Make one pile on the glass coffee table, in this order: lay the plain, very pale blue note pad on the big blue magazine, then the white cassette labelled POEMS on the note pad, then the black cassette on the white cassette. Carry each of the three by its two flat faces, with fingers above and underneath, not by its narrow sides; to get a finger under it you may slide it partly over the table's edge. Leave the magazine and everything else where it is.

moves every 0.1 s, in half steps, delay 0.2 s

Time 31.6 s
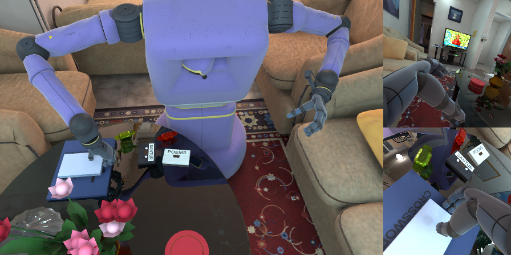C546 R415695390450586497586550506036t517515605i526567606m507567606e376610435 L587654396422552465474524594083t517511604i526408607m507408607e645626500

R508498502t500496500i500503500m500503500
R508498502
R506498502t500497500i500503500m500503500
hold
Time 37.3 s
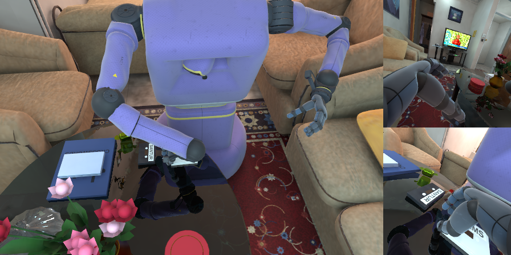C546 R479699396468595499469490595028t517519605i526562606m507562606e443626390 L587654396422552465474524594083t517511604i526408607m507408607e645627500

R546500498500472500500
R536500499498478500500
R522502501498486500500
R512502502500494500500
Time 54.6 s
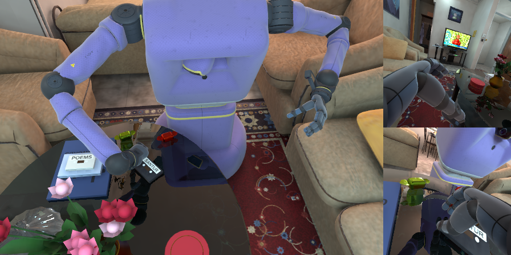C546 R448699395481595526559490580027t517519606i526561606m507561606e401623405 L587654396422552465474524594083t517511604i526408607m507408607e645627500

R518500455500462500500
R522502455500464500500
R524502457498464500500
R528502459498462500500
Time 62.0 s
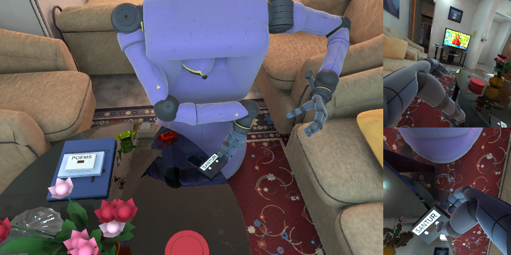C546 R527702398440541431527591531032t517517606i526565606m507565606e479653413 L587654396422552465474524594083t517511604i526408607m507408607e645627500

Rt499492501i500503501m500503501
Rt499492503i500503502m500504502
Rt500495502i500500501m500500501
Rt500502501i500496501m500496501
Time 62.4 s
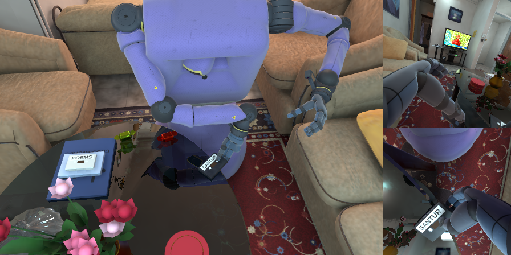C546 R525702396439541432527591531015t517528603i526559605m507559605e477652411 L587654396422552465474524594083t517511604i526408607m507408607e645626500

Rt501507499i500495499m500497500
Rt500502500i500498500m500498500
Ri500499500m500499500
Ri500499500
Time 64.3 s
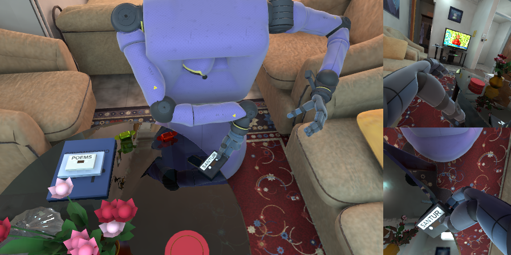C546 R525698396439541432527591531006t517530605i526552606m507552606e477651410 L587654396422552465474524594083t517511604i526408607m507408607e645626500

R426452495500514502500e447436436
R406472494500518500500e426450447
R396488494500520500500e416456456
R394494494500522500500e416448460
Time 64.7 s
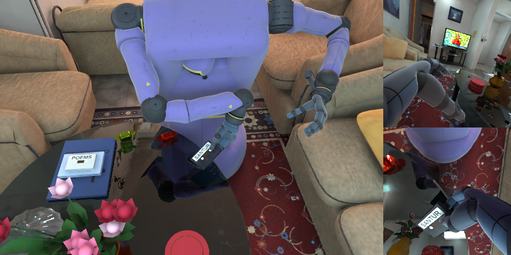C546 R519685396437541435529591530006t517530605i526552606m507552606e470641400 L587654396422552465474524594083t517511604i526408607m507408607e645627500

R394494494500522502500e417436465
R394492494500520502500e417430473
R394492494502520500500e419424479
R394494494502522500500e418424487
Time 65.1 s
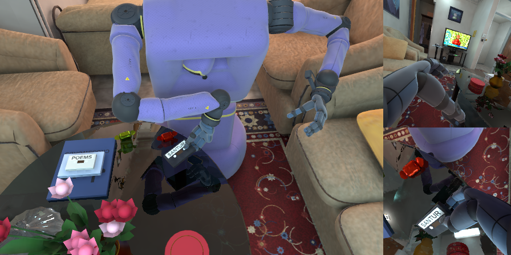C546 R497682394428541444533591525006t517530605i526551606m507552606e451630391 L587654396422552465474524594083t517511604i526408607m507408607e645626500

R394494494500522500500e412446502
R396492496500522500500e401468516
R396492496500520500500e399476526
R396492494500520500500
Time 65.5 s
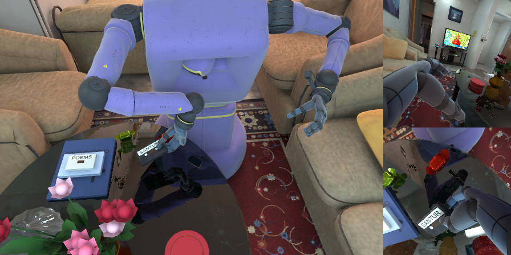C546 R470680393419541458537591519006t517530605i526551606m507551606e433615388 L587654396422552465474524594083t517511604i526408607m507408607e645626500

R396492494500520500500
R396494494500520500500
R396494494500520500500
R396492494500520500500
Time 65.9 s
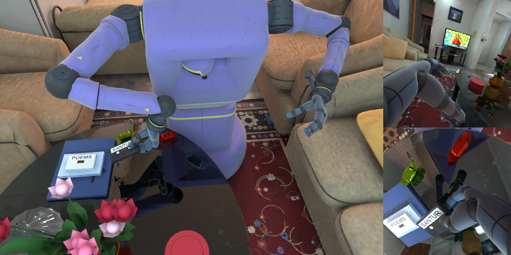C546 R450678392415542469539591514006t517530605i526551606m507551606e410610396 L587654396422552465474524594083t517511604i526408607m507408607e645626500

R396492494500520502500
R398494494500518502500
R402500496500518500500
R430522497500514500500
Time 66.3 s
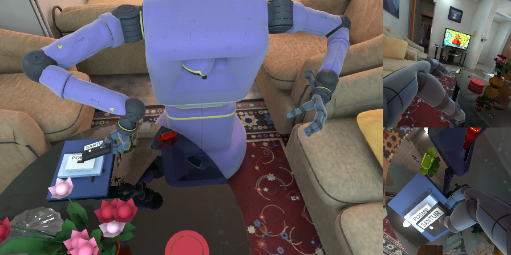C546 R424676391410542484541591507006t517530605i526551606m507551606e391607411 L587654396422552465474524594083t517511604i526408607m507408607e645626500

R462540498500508500500
R484534499
R494518502
hold
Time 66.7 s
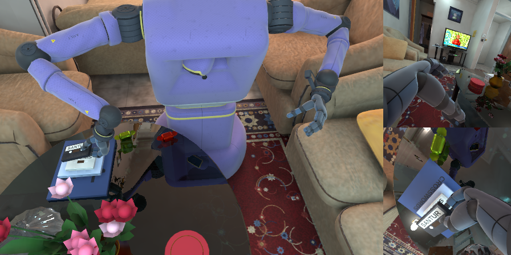C546 R409680390409542494542591503006t517530605i526551606m507551606e383607421 L587654396422552465474524594083t517511604i526408607m507408607e645626500

hold
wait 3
R502500500
hold
hold
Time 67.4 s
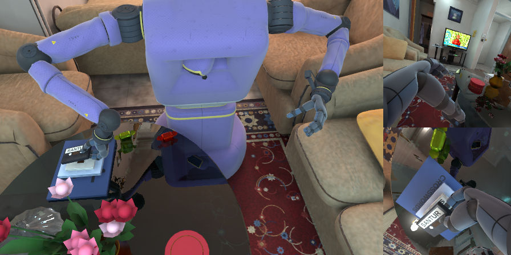C546 R408682390409542494542591503006t517530605i526551606m507551606e383608421 L587654396422552465474524594083t517511604i526408607m507408607e645627500

hold
R504518504500500496500
R508530504500500490500
R506526504501500484500
R500516502501500482500t504530484i500481490m500491496
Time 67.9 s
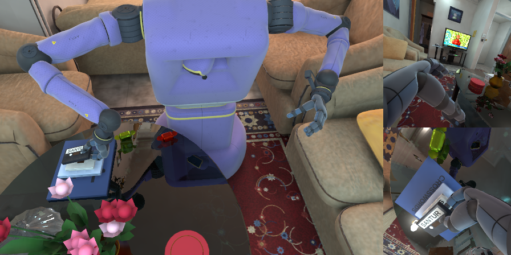C546 R408683390410543494543590503006t517530605i526551606m507551606e383609421 L587654396422552465474524594083t517511604i526408607m507408607e645626500

R496510502501500480500t503524489i500486493m500493497
R496506502501500476500t502517494i500490496m500496499
R496504502501500476500t501506498i500496498m500498499
R496504500501500476500t500499500i500500499m500500499
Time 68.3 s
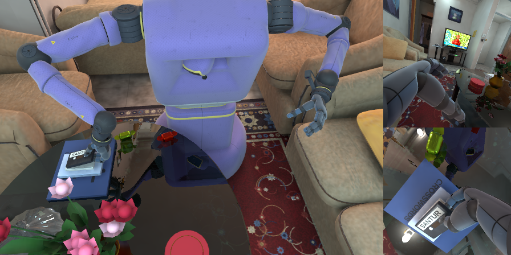C546 R409688390416554494554584504006t517530605i526552606m507552606e381609424 L587654396422552465474524594083t517511604i526408607m507408607e645626500

R498504500501500476500t500498500i500500499m500500499
R500502502503500476500
R500500502503500476500t500498500i500500499m500500499
R500500502501500478500t500497500i500502499m500502499
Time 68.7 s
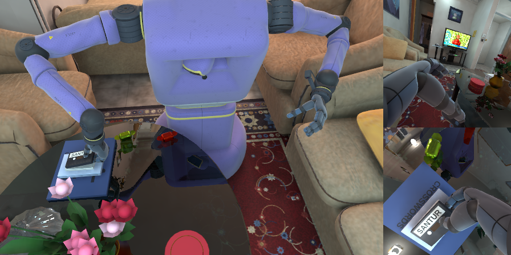C546 R409688390427568495568573504012t517527605i526555606m507555606e377608431 L587654396422552465474524594083t517511604i526408607m507408607e645626500

R502500502501500478500m500502499
R504502502501500476500t500495500i500504500m500504500
R504502502501500478500t500495500i500504500m500504500
R504500502503500480500t500493500i500507500m500507500
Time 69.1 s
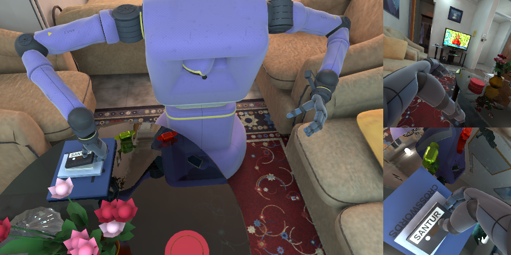C546 R409688390440580496580560506018t517524605i526557606m507557606e375607437 L587654396422552465474524594083t517511604i526408607m507408607e645626500

R504500502503500486500t500496500i500504500m500504500
R506500502500500492500t500496500i500504500m500504500
R506498502t500498500i500501500m500501500
R506498502
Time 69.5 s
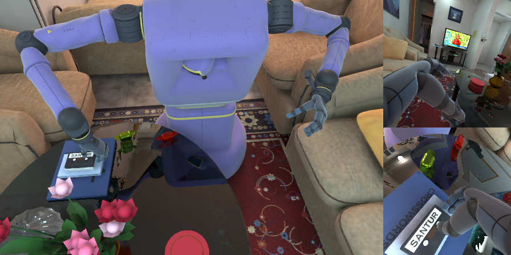C546 R411689390452588497587548506031t516517605i526564606m507564606e374607440 L587654396422552465474524594083t517511604i526408607m507408607e645626500

R506500500
hold
hold
hold
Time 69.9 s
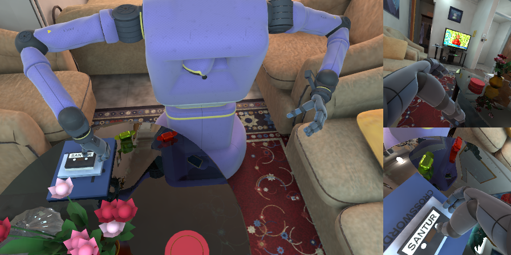C546 R412688390453588497588547506034t516516605i526565606m507565606e374607440 L587654396422552465474524594083t517511604i526408607m507408607e645626500

R500476502
R502452504t500497500i500503500m500503500
R504446510
R507456516t500495500i500505500m500505500
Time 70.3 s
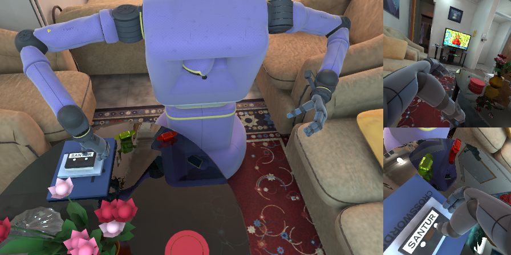C546 R412684390453588497588547506034t516515605i526565606m507565606e373607441 L587654396422552465474524594083t517511604i526408607m507408607e645627500

R509468520
R509480520t501495500i500505500m500505500
R509486520
R511488520t500495500i500505500m500505500
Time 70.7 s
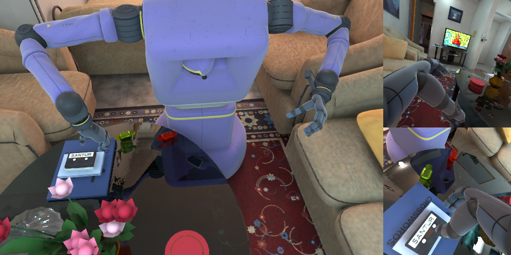C546 R414676394453588497588547506044t516511605i526570606m507570606e372605445 L587654396422552465474524594083t517511604i526408607m507408607e645626500

R511490522t500496500
R509492520t500495500i500504500m500504500
R509492520t500496500i500504500m500504500
R511492520t500495500i500504500m500504500
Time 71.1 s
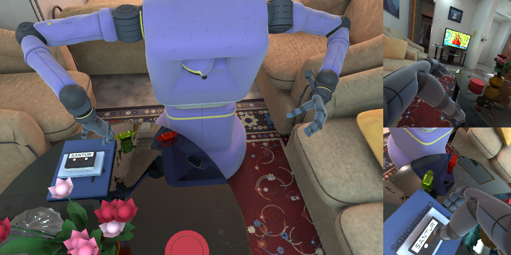C546 R416673398453588497588547506054t517506605i526575606m507575606e371605448 L587654396422552465474524594083t517511604i526408607m507408607e645626500

R509490522t500496500i500504500m500504500
R509490522t500495500i500504500m500504500
R511492520t500496500i500504500m500504500
R509492520t500496500i500504500m500504500
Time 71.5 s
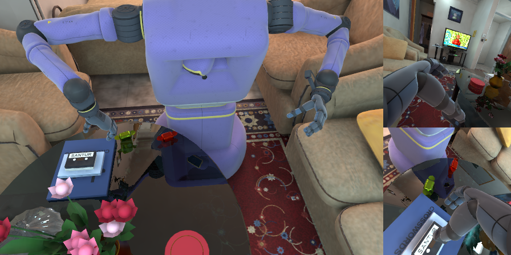C546 R418670403453588497588547506064t517500605i526580606m507580606e371605451 L587654396422552465474524594083t517511604i526408607m507408607e645626500

R509492522t500496500i500504500m500504500
R509492522t500496500i500505500m500505500
R509492520t500496500i500505501m500505501
R511490520t500496499i500504500m500504500
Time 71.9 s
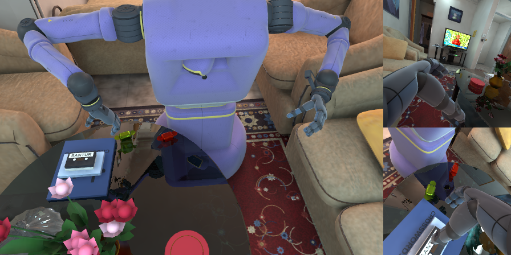C546 R420668407453588497588547506075t517495605i526585606m507585606e370604454 L587654396422552465474524594083t517511604i526408607m507408607e645626500

R511490520t500497499i500504500m500504500
R509492520t500497499
R505496514
R502500506
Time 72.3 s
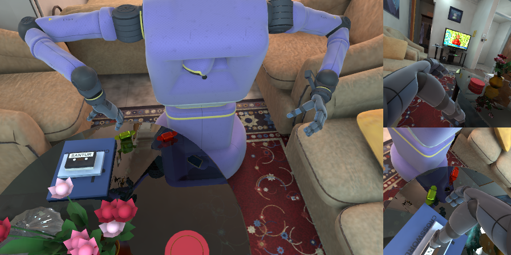C546 R423666411453588497588547506082t516490604i526591606m507591606e370604456 L587654396422552465474524594083t517511604i526408607m507408607e645626500

R502500504
hold
hold
hold
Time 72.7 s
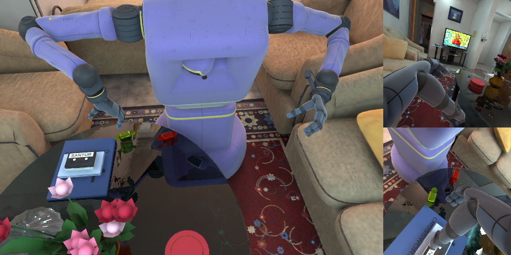C546 R423665413453588497588547506082t516489604i526591606m507591606e370604457 L587654396422552465474524594083t517511604i526408607m507408607e645626500

hold
hold
hold
hold
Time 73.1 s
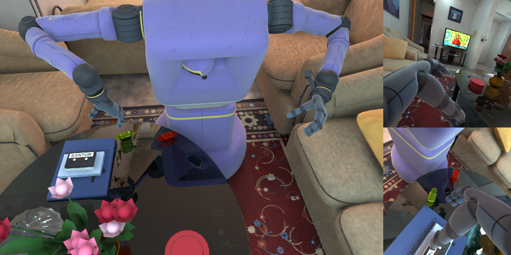C546 R423665413453588497588547506082t516489604i526591606m507591606e370604457 L587654396422552465474524594083t517511604i526408607m507408607e645626500

hold
hold
hold
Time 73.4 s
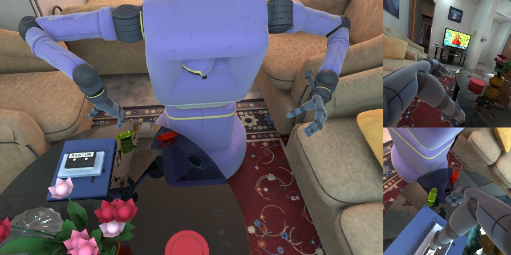C546 R423665413453588497588547506082t516489604i526591606m507591606e370604457 L587654396422552465474524594083t517511604i526408607m507408607e645626500

hold
hold
hold
hold
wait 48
done
